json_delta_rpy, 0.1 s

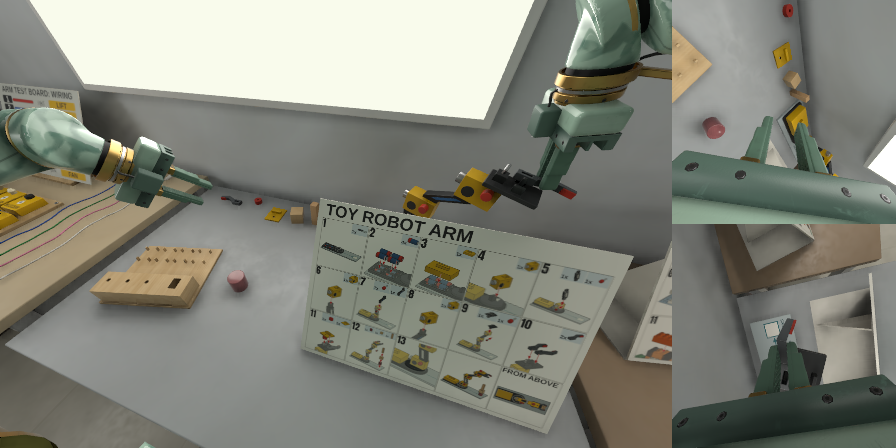R 635 -198 296, 5 -21 -98, -100 -4 -4, 10. L 514 425 214, 58 -40 -71, 58 -41 70, 30. Base. Head 18 42. Camera 227 26 486, 70 23 -67, 32 -95 0

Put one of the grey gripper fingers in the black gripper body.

{"right": {"position": {"x": 0.2, "y": 0.1, "z": -1.6}, "grip": 0.00}}
